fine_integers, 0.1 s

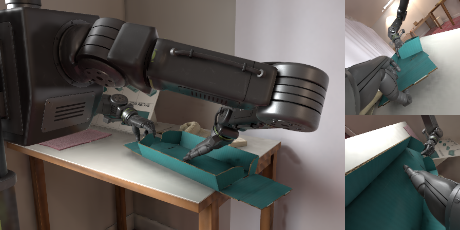R 420 -224 746, 8 -2 -100, 26 97 0, 23, tips 48 87 62, 22 116 86, 3 129 86, -15 121 82, -33 103 71. L 492 43 765, -6 -42 -91, 12 90 -42, 29, tips 12 -11 90, 13 -68 92, 5 -37 63, -8 -34 56, -18 -33 50. Base. Camera -332 -597 1082, 82 53 -20, 54 -84 -1
41984,-22446,74558,3931,30291,-198,2295,4772,8703,6235,2157,11634,8642,349,12882,8559,-1464,12123,8162,-3324,10345,7122,49216,4315,76496,-2039,-30315,6693,2856,1242,-1106,9042,1291,-6753,9158,487,-3692,6273,-813,-3374,5583,-1774,-3287,5041,0,0,0

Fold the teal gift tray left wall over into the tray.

41985,-22607,72988,3930,30272,-213,2356,4768,8738,6248,2273,12080,8087,406,12889,8511,-1450,12085,8227,-3318,10342,7126,49211,4325,76500,-2039,-30313,6699,2891,1342,-1106,9042,1274,-6745,9160,536,-3691,6213,-819,-3411,5568,-1720,-3288,5039,-22,4,0
